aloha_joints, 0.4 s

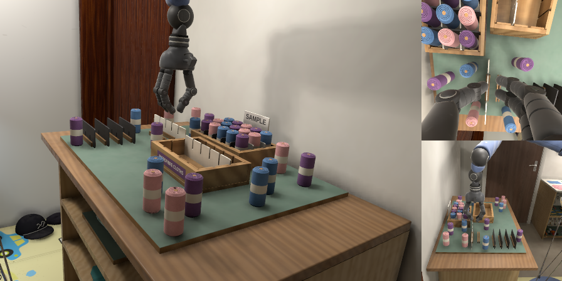R joints 106 3 -116 98 -64 13 -15, 689 146 128, -1 -2 -100, -95 -32 2, 14, tips 0 -19 176, 15 18 178, -15 18 178. Torso joints 718. Base. Camera 479 -918 339, 29 92 -28, 96 -28 8
[1.849, 0.055, -2.026, 1.711, -1.118, 0.226, -0.259, 0.09, 0.000, -0.019, 0.176, 0.015, 0.018, 0.178, -0.015, 0.018, 0.178, 0.718, 0.000, 0.000, 0.000]

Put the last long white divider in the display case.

[1.826, -0.026, -2.017, 1.649, -1.113, 0.224, -0.234, 0.10, 0.000, -0.019, 0.176, 0.015, 0.018, 0.178, -0.015, 0.018, 0.178, 0.717, 0.000, 0.000, 0.000]
